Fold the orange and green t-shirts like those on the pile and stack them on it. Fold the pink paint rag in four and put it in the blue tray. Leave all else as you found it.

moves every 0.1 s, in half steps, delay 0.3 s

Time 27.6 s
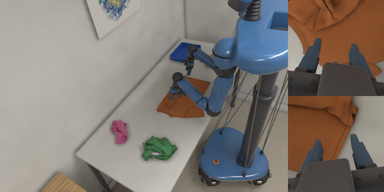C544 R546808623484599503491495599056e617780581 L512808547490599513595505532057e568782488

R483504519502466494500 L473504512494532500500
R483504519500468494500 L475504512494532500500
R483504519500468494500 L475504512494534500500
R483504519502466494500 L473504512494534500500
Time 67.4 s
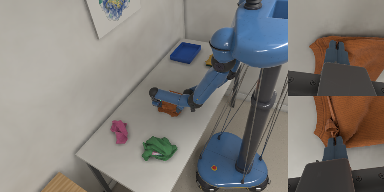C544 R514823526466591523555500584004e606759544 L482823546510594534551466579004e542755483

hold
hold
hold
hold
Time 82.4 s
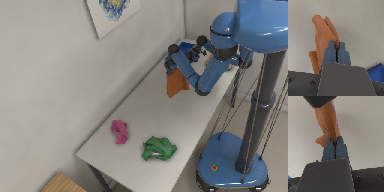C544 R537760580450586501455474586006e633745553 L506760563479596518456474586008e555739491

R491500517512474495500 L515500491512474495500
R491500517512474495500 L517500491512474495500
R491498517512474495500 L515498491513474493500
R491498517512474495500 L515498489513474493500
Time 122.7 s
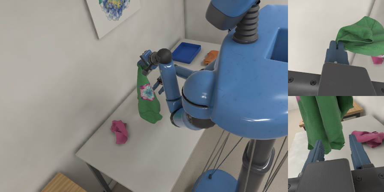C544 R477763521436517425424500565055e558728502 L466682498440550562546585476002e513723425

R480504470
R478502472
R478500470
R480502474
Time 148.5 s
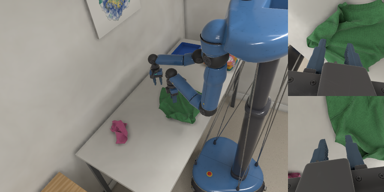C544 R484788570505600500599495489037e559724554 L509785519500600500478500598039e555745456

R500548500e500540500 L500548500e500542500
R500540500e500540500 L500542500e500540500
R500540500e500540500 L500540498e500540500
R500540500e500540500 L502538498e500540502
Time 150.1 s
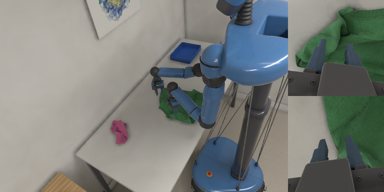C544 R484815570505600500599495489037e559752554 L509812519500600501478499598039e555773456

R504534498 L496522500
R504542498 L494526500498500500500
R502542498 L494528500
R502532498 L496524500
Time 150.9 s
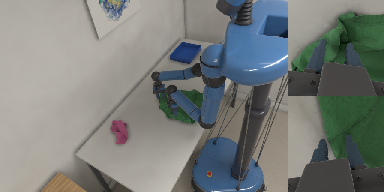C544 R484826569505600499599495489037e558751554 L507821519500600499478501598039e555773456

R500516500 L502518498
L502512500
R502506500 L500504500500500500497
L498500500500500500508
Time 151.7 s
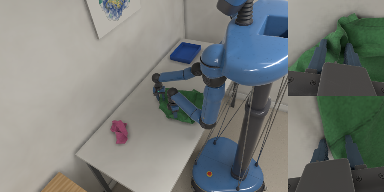C544 R484830569505600499599495489036e557750554 L508825519500600500478500598037e555773455

hold
R506506498500500500490 L500498498500500500490
R512506499500500500490 L500496496500500500490
R518506497500500498490 L500496494500500500490
R518506497 L502496494
R512506499500500500490 L502496496500500500490
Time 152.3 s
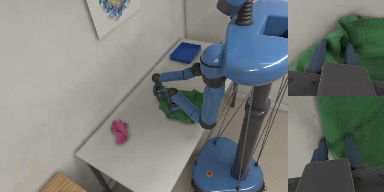C544 R485830569505600500599495489037e558751554 L508825518500600500478500598037e556773454

R506506500500500500490 L500498500500500500490
R504506500498500500490 L498500500500500500473
R502506500500500500490
R500506500500500500492
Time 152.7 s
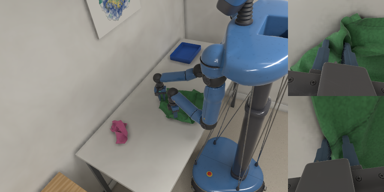C544 R487830569505600500599495489026e560753553 L508824517500600500478500598026e556773454

R500506500500500500494
hold
hold
hold
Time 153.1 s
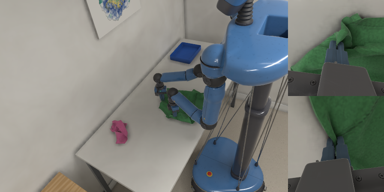C544 R487829569505600499599495489004e560753553 L508824517500600500478500598003e556773454

R502504500 L500498502
R502494500e502490500 L500488502e500488502
R500478500e500472500 L500472500e500472502
R500462500e500460500 L500460500e500460500
R500448500e502458500 L500450500e498458502
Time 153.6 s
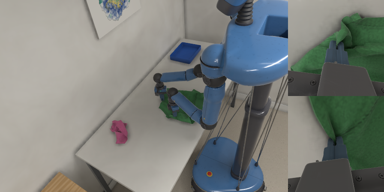C544 R487829569505600499599495489004e561752553 L508823517500600500478500598003e556772454

R502446500e502460500 L500448500e498458502
R502456500e502460500 L500456498e500460500
R500462500e500460500 L500462500e500460500
R500460500e500460500 L500460500e500460500
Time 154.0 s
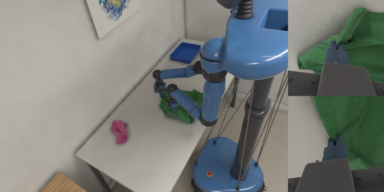C544 R487819569505600499599495489004e561744553 L508813517500600500478500598003e556763454

R500458500e500460500 L500458500e500460500
R500460500e500460500 L502460500e500460500
R500460500e500460500 L502462500e500460500
R502464500e498458500 L500464500e500460500
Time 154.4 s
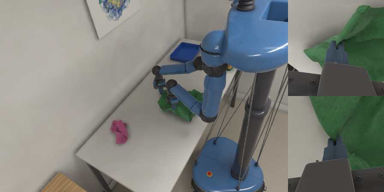C544 R487810569505600499599495489004e561735553 L508804517500600500478500598003e556754454

R500474500e496456502 L500472498e500460500
R500486500e496472502 L500486500e500476500
L500498500
hold
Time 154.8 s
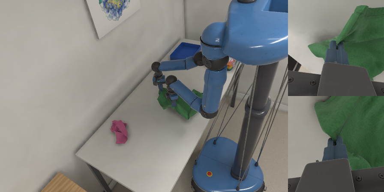C544 R487802569505600499599495489004e560725553 L508796517500600500478500598003e556745454

hold
hold
R498478502501488508500 L510480503508508499500
R494458504503476514500 L518462505518518499500
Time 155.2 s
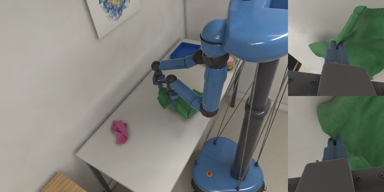C544 R487802569505600499599495489004e560724553 L508796517500600500478500598003e556744454

R496450504505472516500 L522458506522520500500
R496448504505470516500 L523458508520522500500
R496450504505472516500 L521458508520522500500
R494450506503472516500 L521458508520522498500
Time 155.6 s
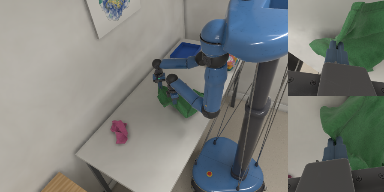C544 R486794570496600502600504503004e566729552 L511789518501599511489490599003e559745450

R494452506503472516500 L521458508520522498500
R492450503505472516500 L521456510522520498500
R492442505505474516500 L523448518524518496500
R492434505505478518500 L526440526525518492500
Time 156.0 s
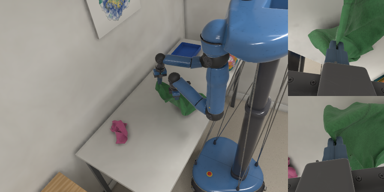C544 R485783571483599502595516525004e573733552 L516780520505597525505474597003e562744446

R491432507504478520500 L528436528527520490500
R491432507505478518500 L528436530527518490500
R492432505505478518500 L528436530525518490500
R491432507505478518500 L526436530527518488500
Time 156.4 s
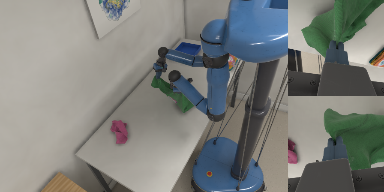C544 R483769572469595501586528543004e576735552 L521767525514590542517456588003e563744445

R491432507504478520500 L526436528527518488500
R490430505504478520500 L528434526527518490500
R492428505504480520500 L528432526527518490500
R493426508504480520500 L526430526525516490500
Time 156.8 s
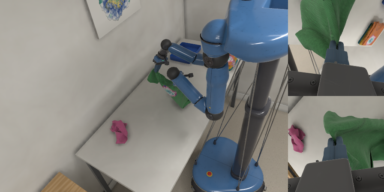C544 R481754574455589498572537558004e577735553 L527753531528578556524438575003e561745448

R499420510504484522500 L520420524523512490500
R503412516504488524500 L516412521521508488500
R503408516504488524500 L517410519519508487500
R503408516504488526500 L517408519519508489500
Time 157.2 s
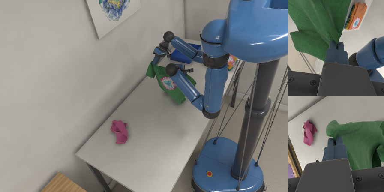C544 R480737575442581494556546569004e577734556 L533737537540564565526424559003e556745452

R503410516504490526500 L517408519521506490500
R505410516504490526500 L517408519521506490500
R505408516504490526500 L515408517519506489500
R505412516504490524500 L515414515519506489500
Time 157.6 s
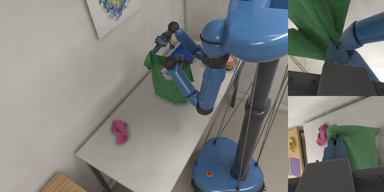C544 R481717579428568491540553575004e575733560 L536717541549550571522414545003e549744460

R501448510503494514500 L509448511513504493500
R500482502 L504482504
hold
R500500498
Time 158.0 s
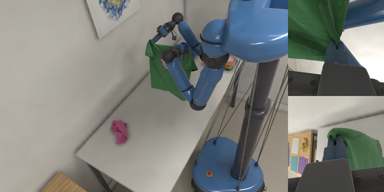C544 R482700582418556488526556579004e573730565 L539700545554538575518408534003e542741467

hold
hold
hold
hold
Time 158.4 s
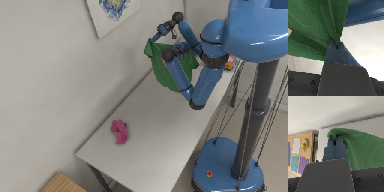C544 R482700582418556488526556579004e573730566 L539700544555538575518407534003e542741467

hold
hold
hold
L502498498
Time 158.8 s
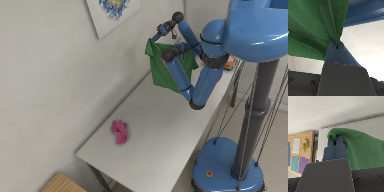C544 R482700582418556488526556579004e573730565 L539700545555538575518408534003e542741467

hold
hold
hold
hold
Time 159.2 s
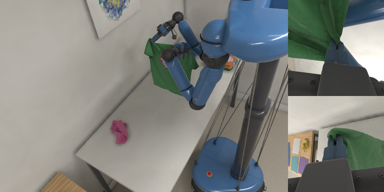C544 R482700582418556488526556579004e573730565 L539700544555538575518408534003e542741467

hold
hold
hold
hold
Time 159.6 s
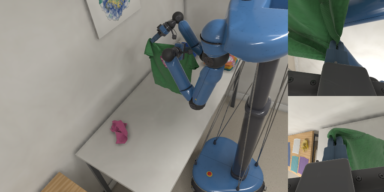C544 R482700582418556488526556579004e573730565 L539700545555538575518408534003e542741467

hold
hold
hold
hold
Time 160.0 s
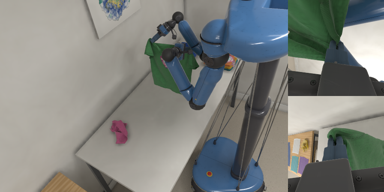C544 R482700582418556488526556579004e573730565 L539700545555538575518408534003e542741467

hold
hold
hold
hold
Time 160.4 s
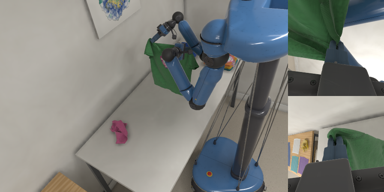C544 R482700582418556488526556579004e573730565 L539700544555538575518408534003e542741467

hold
hold
hold
hold
hold
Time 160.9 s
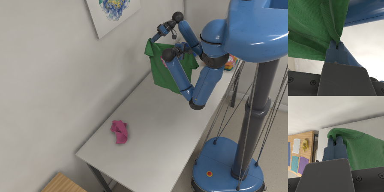C544 R482700582418556488526556579004e573730565 L539700545555538575518408534003e542741467

hold
hold
R514498521 L517500519
R529498542500498498500 L531500540500498504500
R536500551 L538498549502496506500
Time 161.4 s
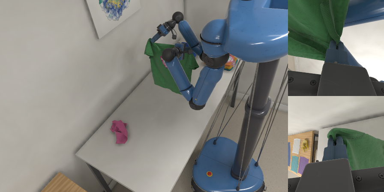C544 R482700582418556488526556579004e573730565 L539700545555538575518408534003e542741467

R536500553502500498500 L538498549502496506500
R534500551502500496500 L539498547500496504500
R529498544 L535498543500498504500
R518498525500500498500 L520500526
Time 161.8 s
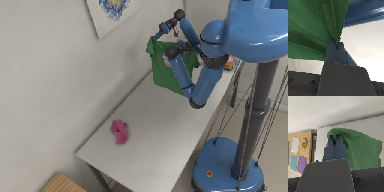C544 R488700591419557487526555579004e576730571 L546700553552539576520408534003e544741471

hold
R498500498
hold
hold
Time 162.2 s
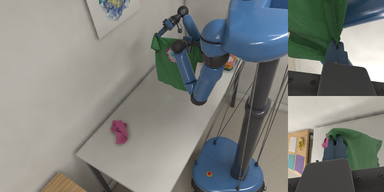C544 R493700599420559487527554579004e577729575 L552700561550541576522409535003e545740474

hold
hold
L502498500
hold
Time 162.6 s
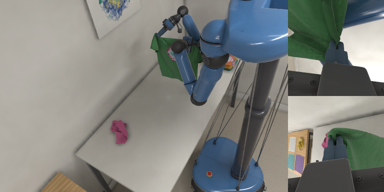C544 R493700598420559487527554579004e577729574 L551700560550541576522409534003e545740474

hold
hold
B500498500
B500491500
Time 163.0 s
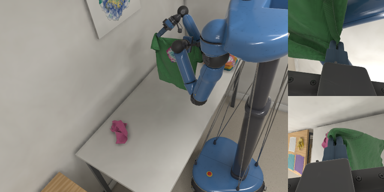C544 R493700598420559487527554579004e577729574 L552700560550541576522409534003e545740474

B500481500
B500470500
B500462500
B500455499
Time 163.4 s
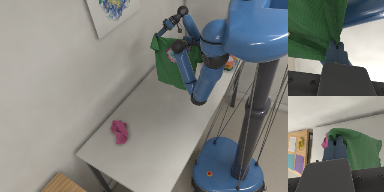C544 R494700599420559488528554580004e579729578 L552699561550540577522408534003e547740478

B500451499
B500449500
B500450500
B500453500
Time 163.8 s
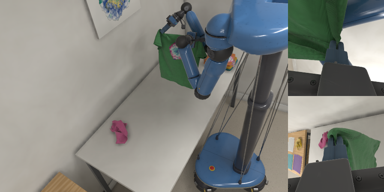C544 R504700616420559488528554579004e590729594 L562700577550541576522409534003e557740494

B500458500
B500464500
B500472500
B500481500
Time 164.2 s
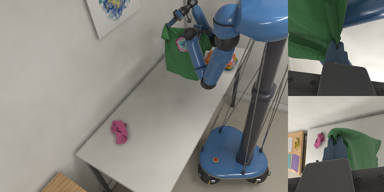C544 R516700635420559487527554579004e601729612 L574700596550541576522409534003e569740512

hold
hold
hold
hold
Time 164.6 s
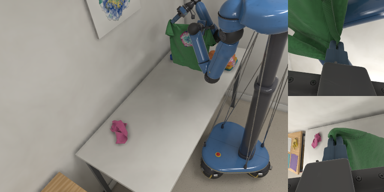C544 R522700645420559487527555579004e606729620 L581700607550541576522409535003e574740520

hold
hold
hold
hold
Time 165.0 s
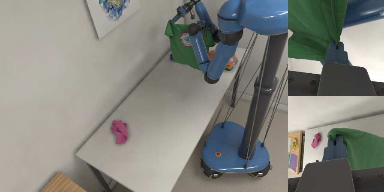C544 R521700642420559488528554580004e605729619 L579699604550540576522408534003e573740519

hold
hold
hold
R500506500e500506500 L500506498e500506500
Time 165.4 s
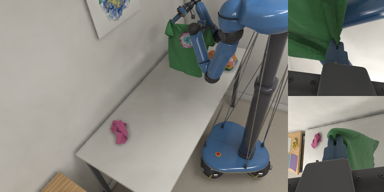C544 R522700644420559487528554579004e606729619 L580700606550541576522409534003e574740519

R502520502e500520500 L502520502e500520500
R502536502e500536500 L502536502e500534498
R500546502e502544498 L502548502e502544494
R500552500e504546496 L500552500e505546492
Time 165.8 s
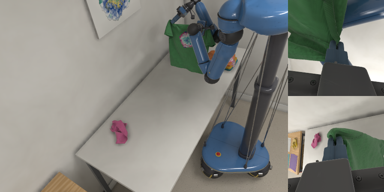C544 R521701643420559487528554579004e606731619 L580701605550541576522409534003e574742519

R500546498e504544498 L500546498e502542496
R500538498e500540500 L500538498e500540500
R500530498e496536504 L500530498e496538506
R500516500e492526505 L502518500e493528512
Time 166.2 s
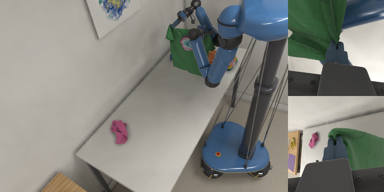C544 R522712643420559487528554579004e607741618 L580712605550541576522409534003e574752518

L502504500
hold
hold
hold
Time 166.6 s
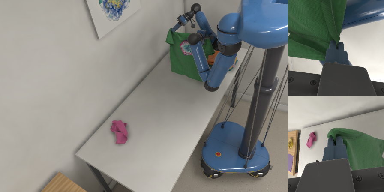C544 R522717643420559488527554579004e605746619 L580717605550541576522409534003e573758519

hold
R489530481500500496500 L492530479498500502500
R481560462503500490500 L483560461496500504500
R476568450503500488500 L480568450496500504500
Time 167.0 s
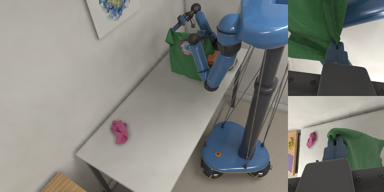C544 R522717643420559487528554579004e606746619 L580717605550541576522409534003e573758519

R476566450503500488500 L482568448494500504500
R478568452503500488500 L482570450492500505500
R479566456503500488500 L479568454492500505500
R479568460501500488500 L479570460489500507500
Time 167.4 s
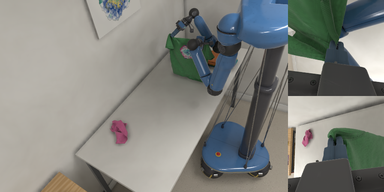C544 R517730635425565488531551580004e607750610 L576729597549544575524410537003e580761505

R477570462501500486500 L479570462487500509500
R475570462503500486500 L477570460485500509500
R475570460503500486500 L475570458485500509500
R477570458503500486500 L475570458485500509500
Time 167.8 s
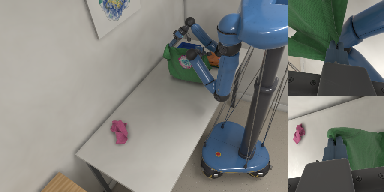C544 R512745625431572489536547581004e608753603 L572745587547552572528414543003e587762495

R479564460503500486500 L479566460485500509500
R488538477 L488540477
R496510494500500498500 L496512494
hold
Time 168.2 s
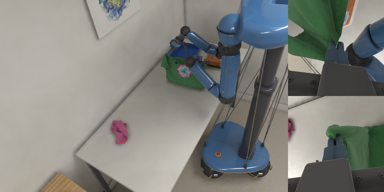C544 R507761616440579491541541582004e608753599 L566760578543562566533421552003e592762490

hold
hold
L500500498
R500498500
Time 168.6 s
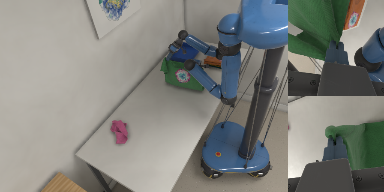C544 R506764615442581491542539582004e607753598 L565764576542564565534423554003e593762489

hold
hold
hold
R500498500 B500501500
